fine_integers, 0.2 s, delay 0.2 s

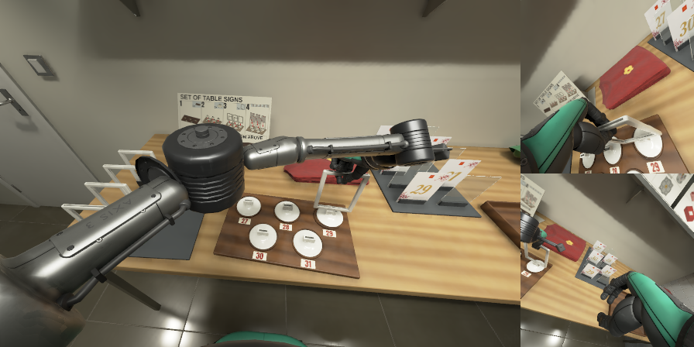R 239 -471 454, 1 0 -100, 98 -21 1, 22, tips 15 28 124, 24 65 125, 6 65 125, -10 40 66, -21 39 59. L 482 -196 196, -1 13 -99, -99 -17 -2, 0, tips 15 -47 121, 24 -48 125, 6 -47 123, -10 -43 56, -22 -42 50. Base. Head 4 41. Camera 98 6 566, 73 6 -68, 8 -100 0
23888,-47135,45431,24420,19699,125,2193,1469,2829,12394,2398,6503,12539,602,6539,12518,-992,3991,6579,-2140,3901,5933,48169,-19552,19595,-23272,19559,1421,0,1528,-4681,12115,2399,-4767,12485,579,-4704,12288,-983,-4313,5597,-2183,-4156,5043,0,0,0,759,7185

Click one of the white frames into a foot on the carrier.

23888,-47121,45434,24419,19698,123,2216,1473,2808,12397,2418,6498,12555,601,6557,12525,-994,3996,6580,-2082,3891,5878,48170,-19477,19460,-23270,19558,1424,0,1600,-4993,11986,2272,-4499,12398,597,-4607,12202,-1075,-4325,5642,-2148,-4158,5035,3,0,-1,759,7185
